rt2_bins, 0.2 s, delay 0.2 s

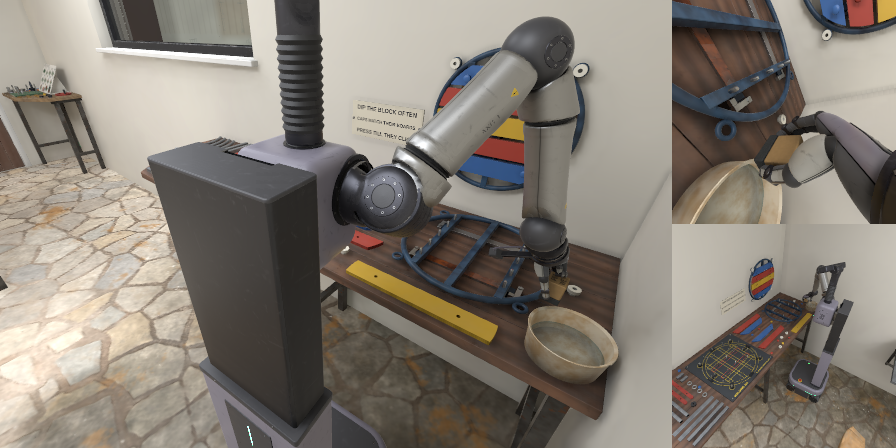R 352 -416 110, -3 -31 -95, 100 -8 0, 41, tips 13 12 105, 20 66 106, 6 66 105, -8 37 46. Base. Camera -355 -345 594, 71 49 -51, 57 -82 0

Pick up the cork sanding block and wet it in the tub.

0 143 163 120 128 128 128 175 130 143 120 127 120 125 128 121 124 128 128 128 128 128 128
